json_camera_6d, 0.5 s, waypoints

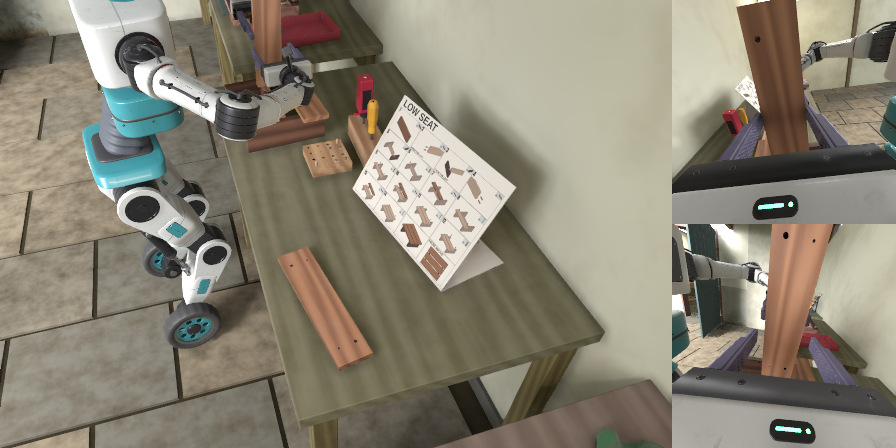R -183 -501 1553, -36 -62 69, 93 -25 26, 97. L -206 -563 1570, 36 75 -55, -93 25 -26, 80. Base. Camera 998, 0 -71 -70
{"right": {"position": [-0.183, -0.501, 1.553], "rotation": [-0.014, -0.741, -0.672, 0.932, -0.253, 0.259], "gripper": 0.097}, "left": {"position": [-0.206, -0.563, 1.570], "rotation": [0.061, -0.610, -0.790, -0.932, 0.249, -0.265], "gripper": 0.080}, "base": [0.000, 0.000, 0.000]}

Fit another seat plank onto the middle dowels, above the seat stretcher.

{"right": {"position": [-0.152, -0.463, 1.497], "rotation": [-0.235, -0.951, -0.201, 0.918, -0.285, 0.275], "gripper": 0.097}, "left": {"position": [-0.204, -0.534, 1.590], "rotation": [0.242, -0.096, -0.966, -0.932, 0.253, -0.259], "gripper": 0.066}, "base": [0.000, 0.000, 0.001]}
